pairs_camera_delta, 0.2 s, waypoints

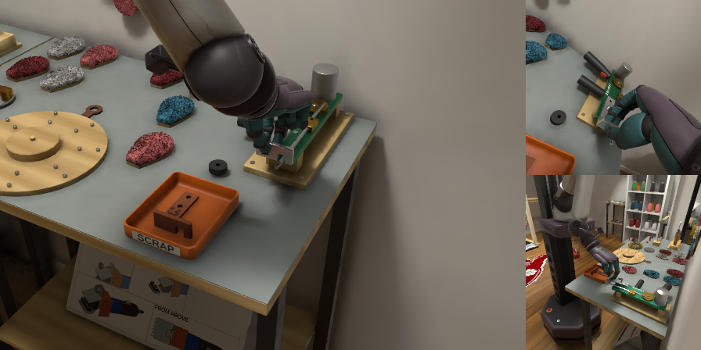R 7 -44 789, 4 68 73, 44 -67 60, 1, tips 15 39 123, 23 54 125, 6 55 125, -10 43 56, -22 42 50. Base. Camera 519, 4 -80 -60

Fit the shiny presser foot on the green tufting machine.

position x=+0 y=+4 z=+4 rotation rx=+0.3 ry=+0.1 rz=-0.1 grip=-1 thumb thumb_x=+2 thumb_y=+17 thumb_z=-7 index index_x=-1 index_y=-9 index_z=-3 middle middle_x=-1 middle_y=-7 middle_z=-3 ring ring_x=+0 ring_y=+0 ring_z=+0 little little_x=+0 little_y=+0 little_z=+0 | base forward=-1 left=+0 turn_left=+0.0
